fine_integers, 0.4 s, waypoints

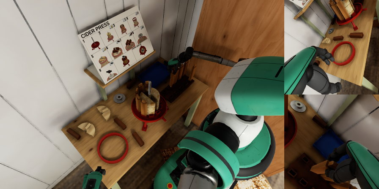R 530 -319 227, -13 -3 -99, 97 20 -13, 13, tips 14 32 124, 24 59 126, 6 61 125, -10 41 57, -21 40 52. L 302 499 261, 9 -8 -99, -68 72 -12, 58, tips 15 -10 124, 24 -83 125, 6 -83 125, -10 -40 66, -21 -39 60. Base. Camera 38 474 1168, 43 -42 -80, -71 -71 -1
53035,-31895,22681,-19323,-23699,1559,1310,1442,3187,12440,2364,5921,12629,592,6072,12522,-960,4110,5732,-2126,4029,5224,30172,49948,26071,-11432,28679,-1617,5760,1478,-1047,12433,2398,-8340,12547,615,-8276,12501,-991,-4016,6588,-2113,-3936,5954,0,0,0

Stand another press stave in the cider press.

50525,-29320,24360,-15212,-26614,1797,0,1700,5077,11786,2146,4690,12204,555,5262,12175,-1013,4165,5667,-2142,4164,5098,30159,49951,26074,-11429,28678,-1619,5780,1470,-1060,12433,2400,-8327,12548,610,-8260,12498,-1001,-3995,6553,-2122,-3933,5935,5,7,1
